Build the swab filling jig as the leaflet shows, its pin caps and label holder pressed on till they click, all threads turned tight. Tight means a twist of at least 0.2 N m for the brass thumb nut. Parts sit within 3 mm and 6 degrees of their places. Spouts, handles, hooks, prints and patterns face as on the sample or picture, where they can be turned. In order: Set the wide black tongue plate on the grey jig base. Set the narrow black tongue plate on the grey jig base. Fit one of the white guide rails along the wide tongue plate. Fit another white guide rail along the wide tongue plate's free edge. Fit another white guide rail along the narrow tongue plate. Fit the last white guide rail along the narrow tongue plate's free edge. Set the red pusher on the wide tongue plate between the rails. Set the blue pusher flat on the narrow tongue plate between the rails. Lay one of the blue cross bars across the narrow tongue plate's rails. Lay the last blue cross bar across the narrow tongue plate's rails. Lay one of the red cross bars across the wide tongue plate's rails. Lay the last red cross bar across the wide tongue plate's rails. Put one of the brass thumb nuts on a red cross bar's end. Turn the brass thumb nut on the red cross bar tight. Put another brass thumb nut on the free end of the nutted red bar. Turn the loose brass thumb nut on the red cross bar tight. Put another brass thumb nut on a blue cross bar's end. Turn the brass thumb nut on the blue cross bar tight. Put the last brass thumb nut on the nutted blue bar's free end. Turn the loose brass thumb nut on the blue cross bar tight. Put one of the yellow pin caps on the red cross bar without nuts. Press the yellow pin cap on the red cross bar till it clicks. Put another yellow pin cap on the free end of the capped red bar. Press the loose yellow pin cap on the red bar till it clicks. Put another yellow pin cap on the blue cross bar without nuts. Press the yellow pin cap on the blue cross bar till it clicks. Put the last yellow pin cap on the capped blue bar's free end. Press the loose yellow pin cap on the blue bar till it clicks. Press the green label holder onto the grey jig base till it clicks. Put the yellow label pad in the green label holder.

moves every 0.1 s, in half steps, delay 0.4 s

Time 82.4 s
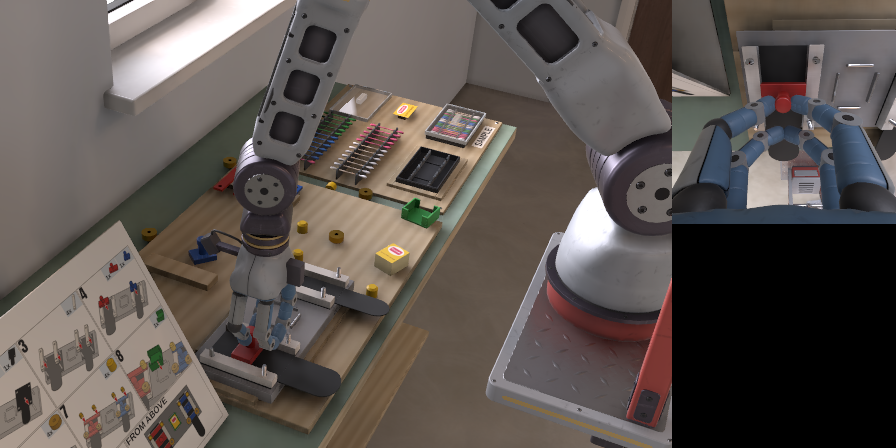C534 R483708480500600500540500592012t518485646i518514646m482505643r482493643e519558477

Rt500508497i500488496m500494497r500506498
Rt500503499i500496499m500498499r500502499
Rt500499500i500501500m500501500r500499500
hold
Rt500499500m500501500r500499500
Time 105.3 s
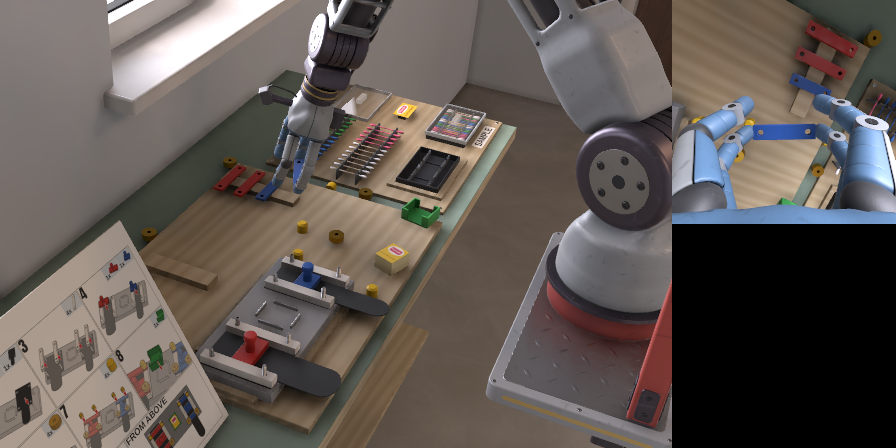C534 R490702578475596507491490599061t518461647i518539647m482542647r482457647e541563534

R524496425496406482500r500518497
R524498425493406482500m500482498
R522500424489406484500m500481497r500519497
R522502424487406488500r500519497
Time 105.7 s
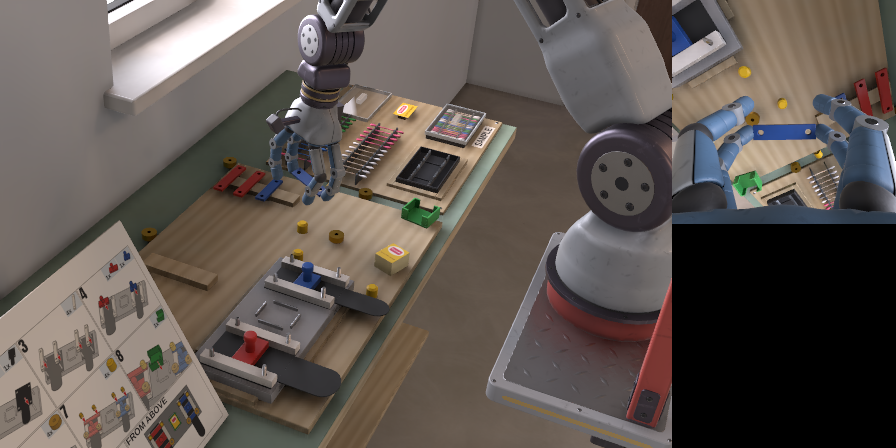C534 R496699562489599498430493571061t518461647i518539647m482542647r482458647e541558527

R523504422484406488500m500480497r500520497
R523508422483406490500m500479497
R522510424480406490500r500521497
R524514425478406489500m500478497
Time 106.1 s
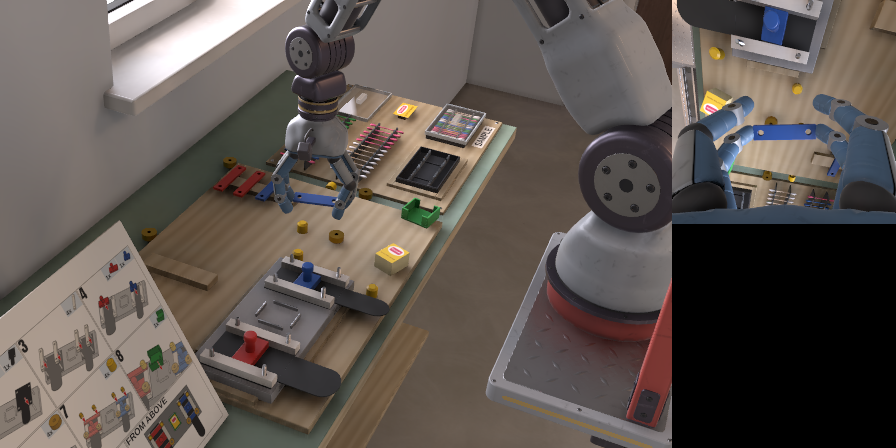C534 R501698546504599491401505511061t518461647i518539647m482542647r482458647e538556520

R522520427476412489500m500478496r500522496
R520526433474422491500m500477496
R516530449480440493500m500476496r500523496
R510532467486460495500r500524496
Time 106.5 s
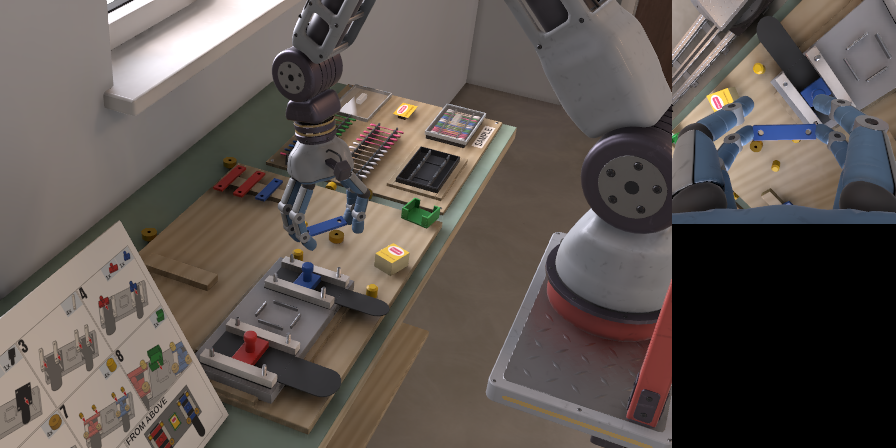C534 R506700530520597486417509446061t518461647i518539647m482542647r482458647e533556514

R505522484492480497500m500475496
Rr500525496
Rm500474496
Rm500474495r500526495
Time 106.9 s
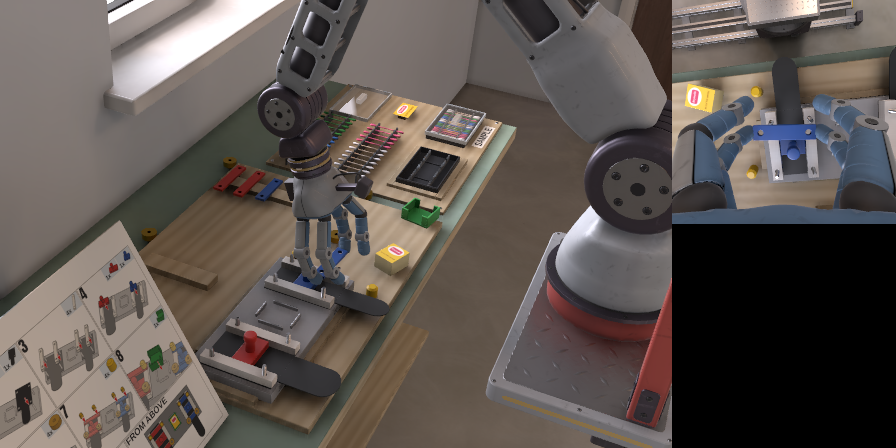C534 R510705518533593485454502411061t518461647i518539647m482542647r482458647e526560509

Rm500473495
R498502499r500527495
R498506499m500472495
R498510499r500528495
R500512500m500471494r500528494
R500512500r500529494
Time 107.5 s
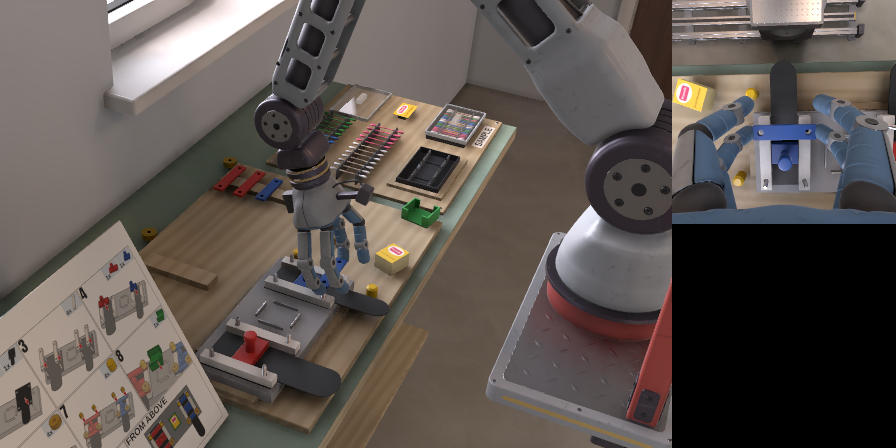C534 R511707517535593485459500409061t518461647i518539647m482542647r482458646e523562509

R500512500m500470494
R500512500r500530494
R500512500m500469494
R500512500r500531494
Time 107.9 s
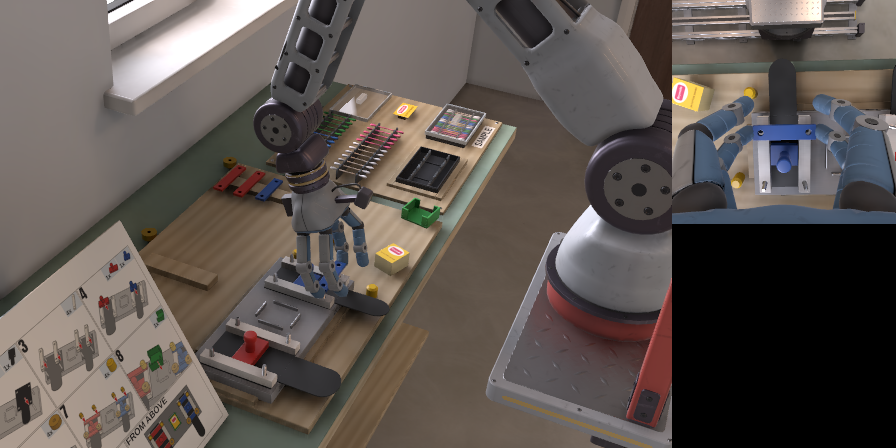C534 R510709516535593485459500409061t518461647i518539647m482542647r482458646e522564509

R500510500m500468493r500531493
R500506500r500532493
Rm500467493
Rr500533493
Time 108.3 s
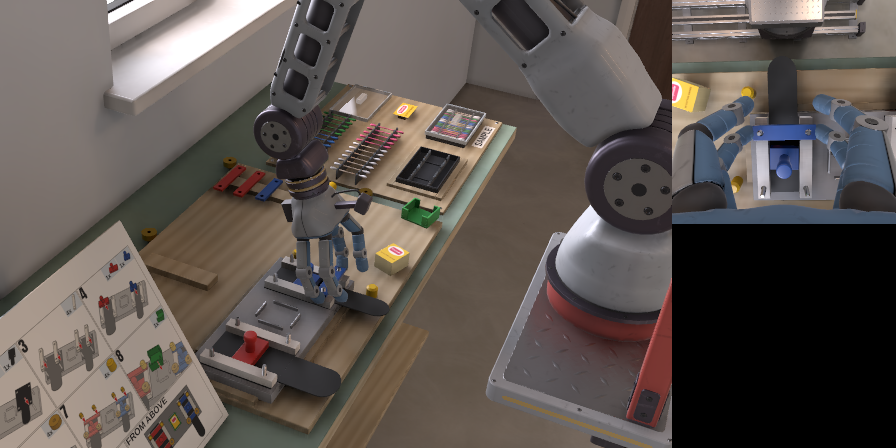C534 R510712516535593485459500409061t518461647i518539647m482542646r482458646e521565510

hold
Rm500466492r500534492
hold
Rt500497500i500504500m500468493r500532493
Rt500493500i500507500m500472495r500528495
Rt500490500i500510500m500476496r500524496
Rt500489500i500511500m500481498r500519498
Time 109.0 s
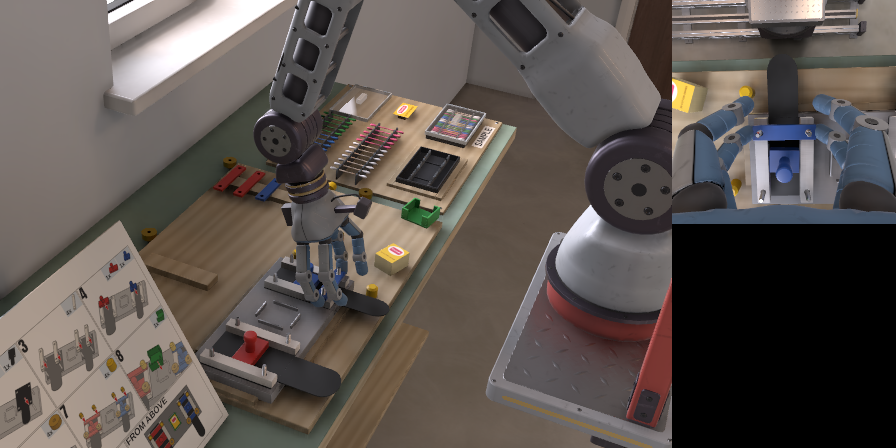C534 R510713516535593485459500409061t518461647i518539647m482542646r482458646e520567510

Rt500492500i500509500m500483499r500517499
Rm500485500r500514500
Rm500487500r500513500
Rm500490500r500511500
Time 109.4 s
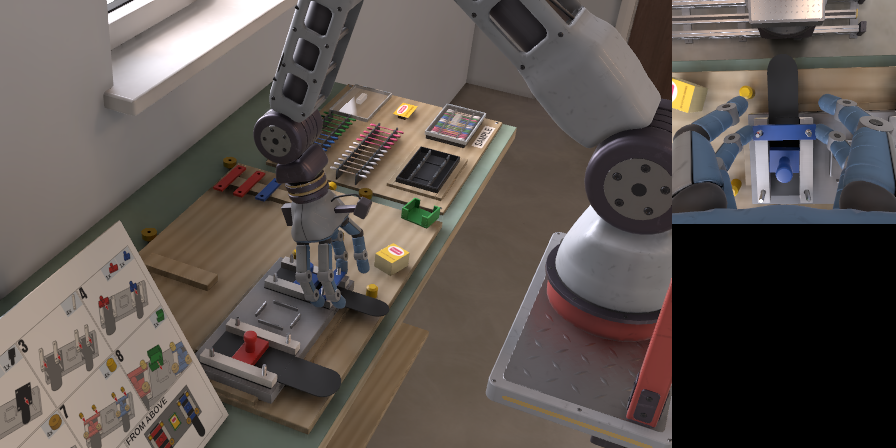C534 R510713516535593485459500409078t518453647i518546647m482542646r482458647e520567510

Rm500492500r500509500
Rm500494500r500507500
Rm500496500r500505500
R500500500500502500500m500498500r500503500
Rm500500499r500501500
Rm500502499r500499499
Rm500503499r500497499
Rm500504500r500496499
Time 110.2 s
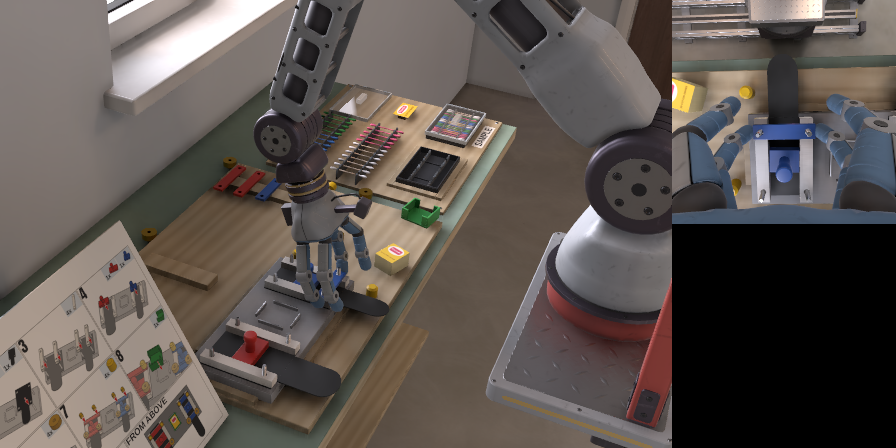C534 R510713516535593485459500409090t518447647i518553647m482543648r482457648e520566510

Rm500507500r500494500
Rm500507500r500493500
hold
hold
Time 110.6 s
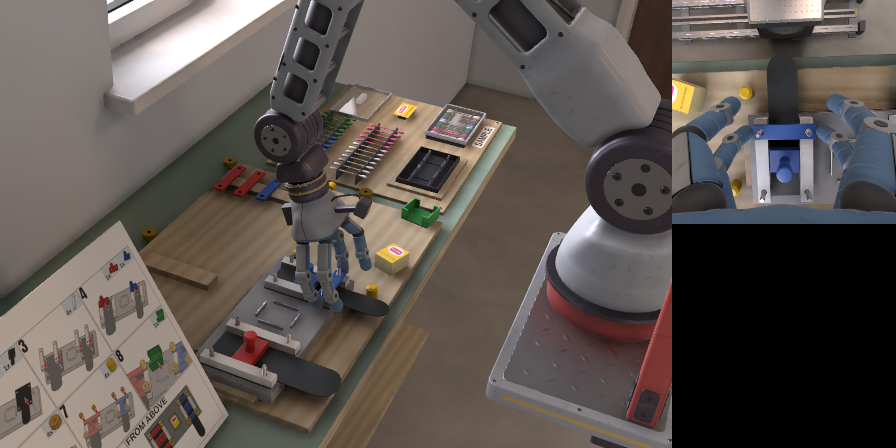C534 R510713516534593484458500409090t518447647i518553647m482546647r482455647e520566510

hold
Rr500499500
hold
hold
hold
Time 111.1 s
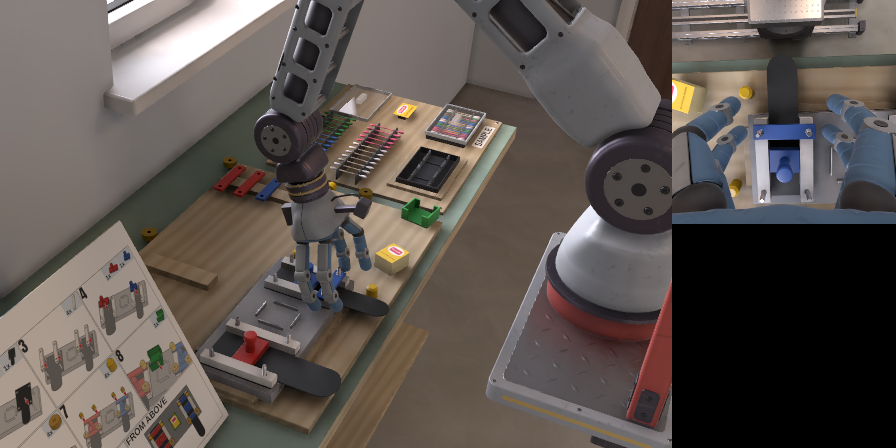C534 R510713516534593484458500409090t518447647i518553647m482553647r482447647e520567510

hold
R500480500
R499462502t500502500i500500499m500499500r500501500
R497456510t500501500i500501500m500500499r500499500
R492462524499500502500t500505500i500495500m500494500r500506500
R484468548t500501500i500499500m500499500r500501500
R473474572499500502500i500499500m500498500
R467484590t500504500i500494500m500493500r500505500
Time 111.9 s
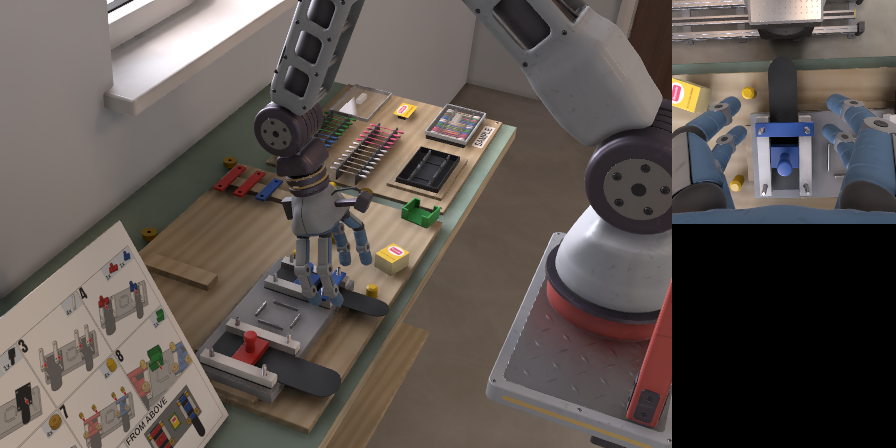C534 R510709516534593484458500409090t518447647i518553647m482553647r482447647e522564509

R466488599t500499500i500499500m500499500r500501500
R463492602t500501500i500497500m500498500r500503500
R463496602t500499500i500502500m500504500r500498500
R462500604i500501500m500503500
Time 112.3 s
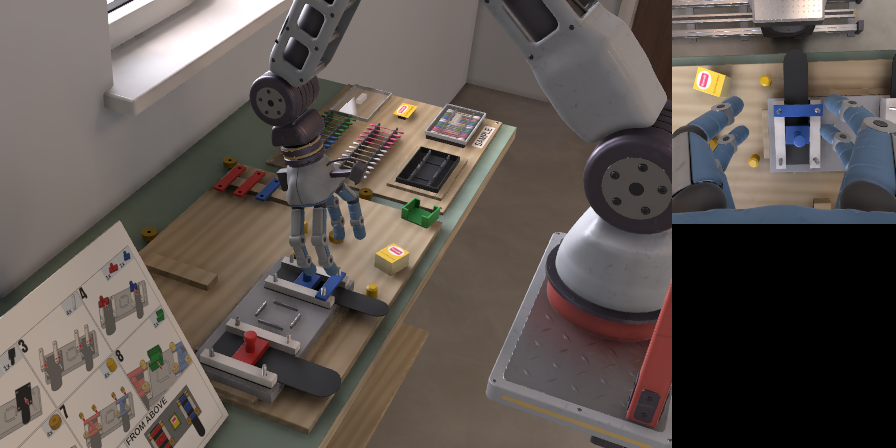C534 R507702526533593484458499409086t518449647i518551647m482550647r482449647e526561512

R464502605
R463504602
R464508601
R463514602
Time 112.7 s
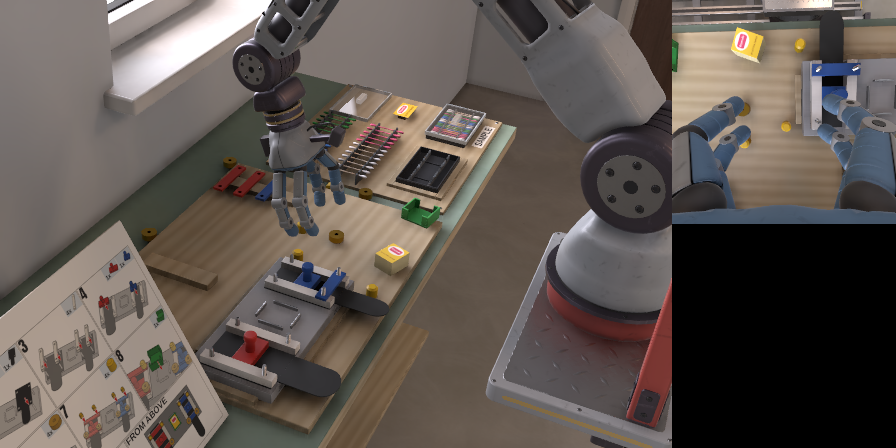C534 R500700546533593483458499409082t518450647i518549647m482547647r482452647e526567522

R464518601503498500500
R466524592
R472530581
R478534559
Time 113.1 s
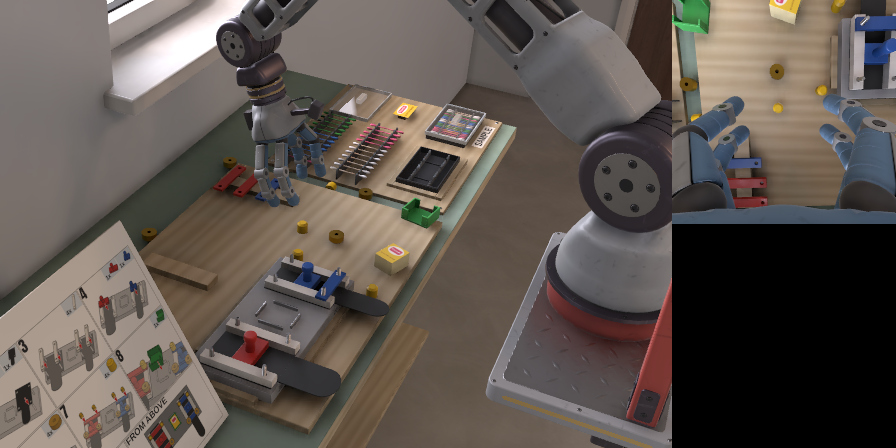C534 R492701568533593483458499409083t518450647i518549647m482550647r482450647e525579532

R486534535
R494522515
hold
hold
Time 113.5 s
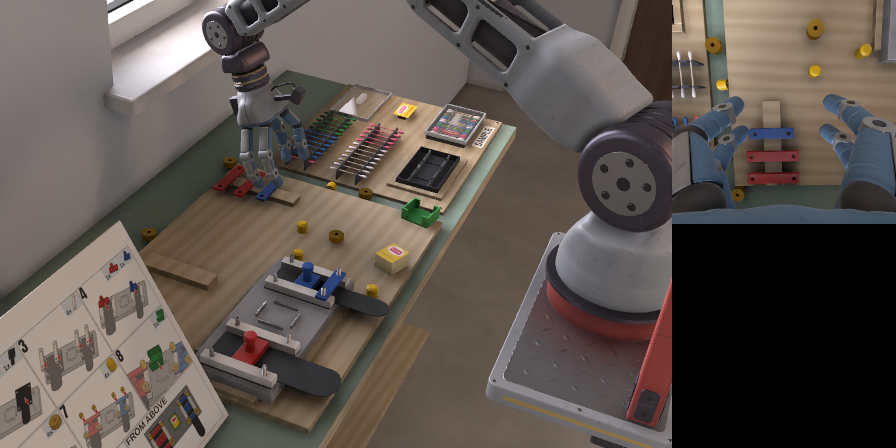C534 R486705587534593484459499409083t518450647i518549647m482550647r482450647e522596542

hold
R501510498
R503522500
R503530500
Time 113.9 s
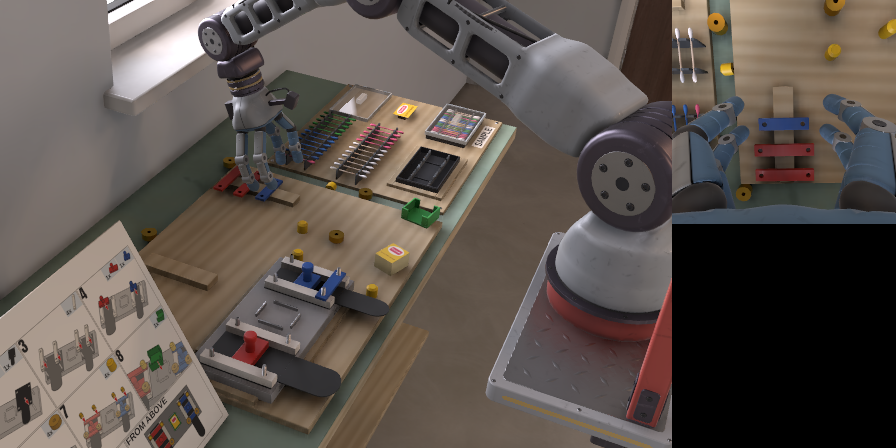C534 R484710592534593484459500409083t518450647i518549647m482550647r482450647e521604544

R503532500t500502500i500499500m500498500r500501500
R500530500t500501500m500499500
R500526500t500505500i500494500m500493500r500506500
R500516500t500501500i500499500m500499500r500501500
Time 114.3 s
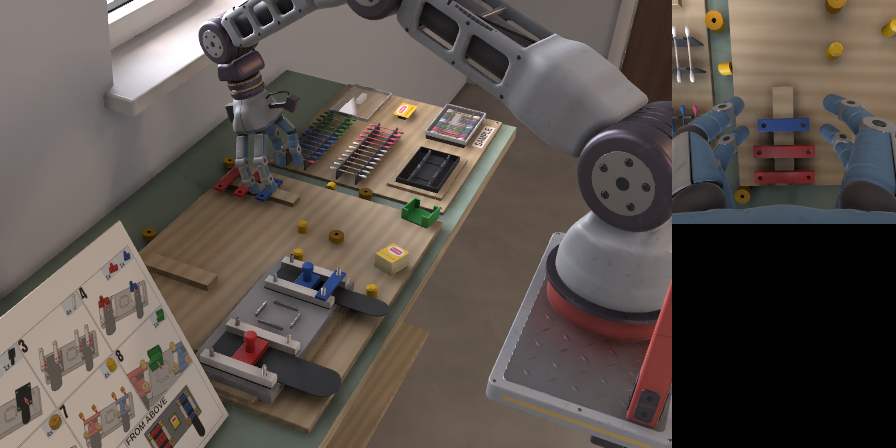C534 R484712592534593485459500409083t518450647i518549647m482550647r482450647e521605544

Rt500499500m500499500
Rt500503500i500494500m500494500r500505500
Rt500499500i500499500m500498500r500501500
Rt500503500i500496500m500496500r500504500
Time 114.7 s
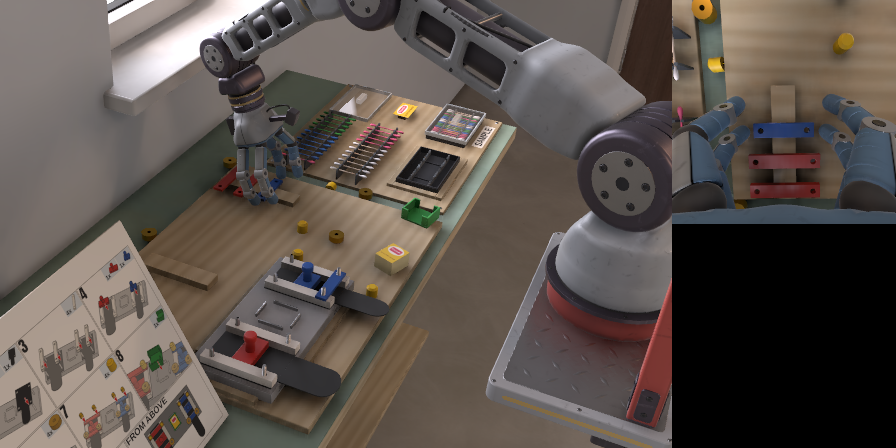C534 R484718592534593484459500409079t518452647i518548647m482548647r482452647e520609545

Rt500504500i500495500m500499500r500500499
Rt500504500i500495500m500499500
Rt500504500m500499500r500499500
Rt500501500m500498500r500503500
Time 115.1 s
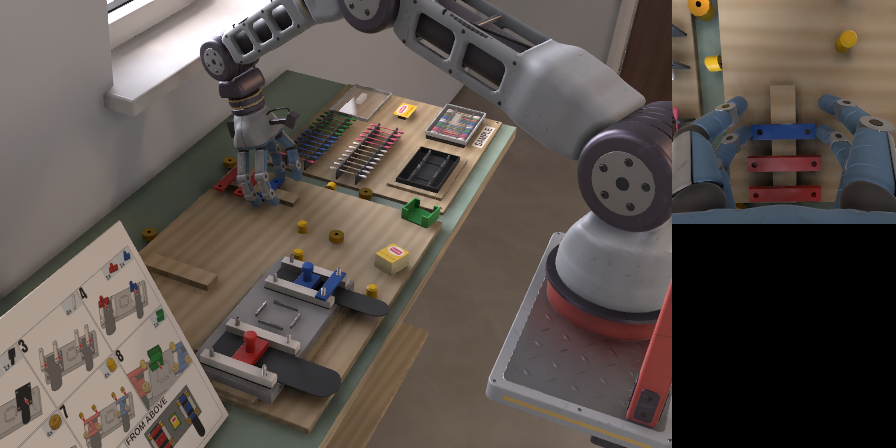C534 R484719592534593485459500409073t518454647i518544647m482544647r482455647e520609545

Rt500504499i500494499m500492499r500509500
Rt500507499i500488498m500487499r500514499
Rt500508499i500487498m500485499r500515499
Rt500499500i500505500m500497500r500505500
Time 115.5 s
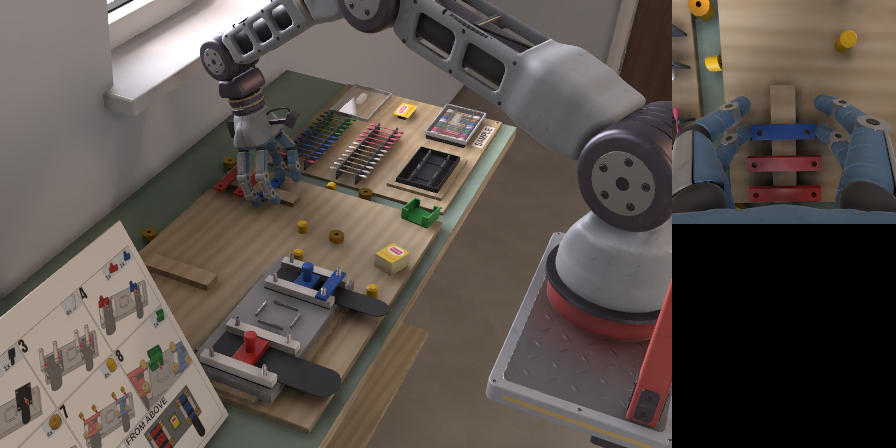C534 R484719592534593485459500409066t518458647i518540647m482544647r482454646e520609545

Ri500509501m500496500r500506500
Rr500507500
Rm500494500r500508500
Rm500493500r500509500
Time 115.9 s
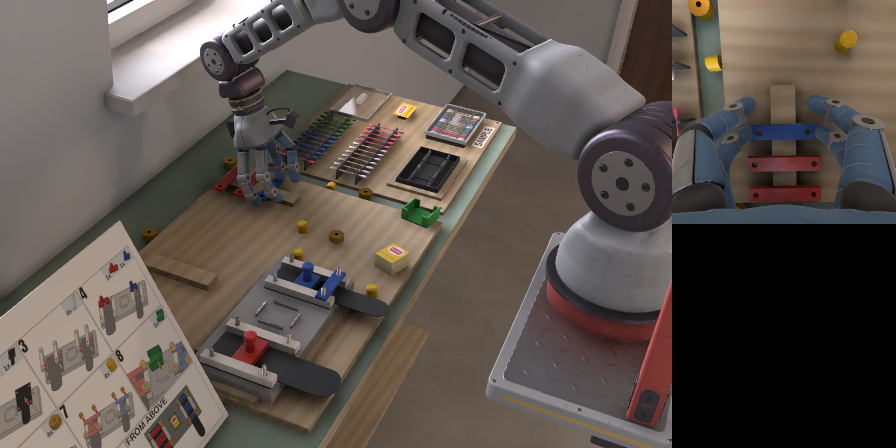C534 R484719592534593485459500409049t518465646i518530645m482542646r482456646e520609545

Rr500509500
Rm500491500r500510500
R501494498
R502476494m500489499r500511499
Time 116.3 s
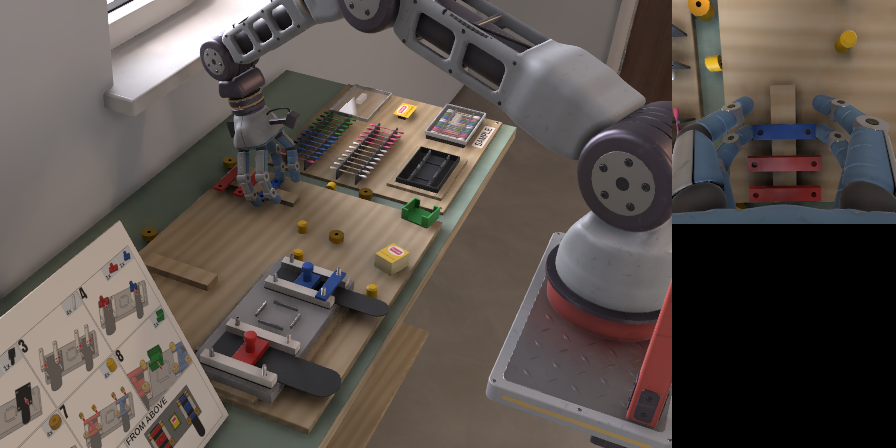C534 R484719592534593485459500409061t518461646i518538646m482543647r482457647e520609545

R502456481
R504446455500502500500m500488499r500512499
R508448429m500487499
R511458408r500513498
R513470400497500500500m500486498
